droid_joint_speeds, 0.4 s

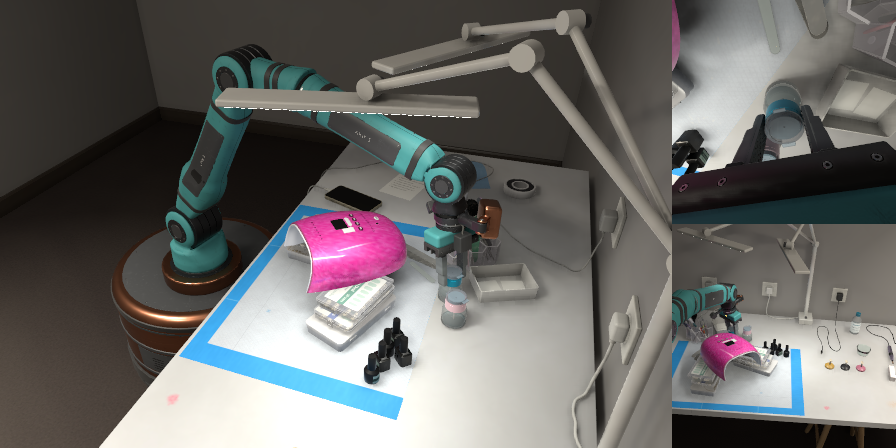R joints -31 25 82 -5 64 26, 812 434 815, 17 2 -99, -12 99 0, 42. Camera 1534 -151 1551, -76 33 -55, 41 91 -2

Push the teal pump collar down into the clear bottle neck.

[0.08, -0.02, 0.04, 0.01, -0.02, -0.08, 0.65]
